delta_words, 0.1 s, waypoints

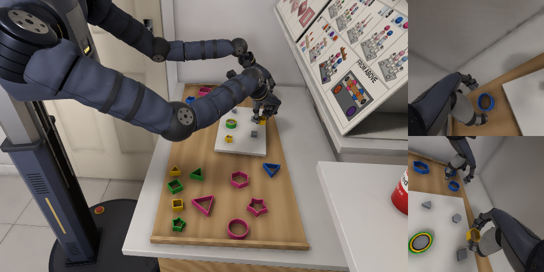R 210 578 844, 0 100 -1, 75 1 67, 28, tips 15 26 124, 24 69 125, 7 69 125, -10 43 56, -22 42 51. L 239 597 1066, 0 100 0, -100 0 -6, 68, tips 15 -5 124, 24 -88 125, 6 -88 125, -10 -40 66, -21 -39 59. Base. Camera 660, 0 62 79, 100 0 0

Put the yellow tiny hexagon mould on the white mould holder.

R left 5 down 1 away 39 ccw 5 close 15t501510498i500496499m500495499r500500500l501500501 L right 0 tipaway 0 close 1t500499500i500500500m500500500r500500500l501500499 B500500501
